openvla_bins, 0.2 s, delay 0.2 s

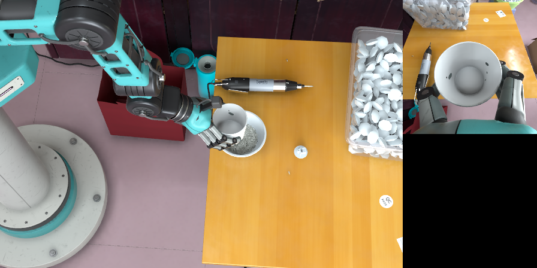R 64 -15 1488, 79 29 54, -4 91 -42, 62, tips 0 -40 122, 19 33 123, 0 36 123, -19 35 123. Camera 1534, -3 -38 -92

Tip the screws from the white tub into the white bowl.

128 128 128 128 128 128 113 128 128 128 128 128 128 128 128 128 128 128 128
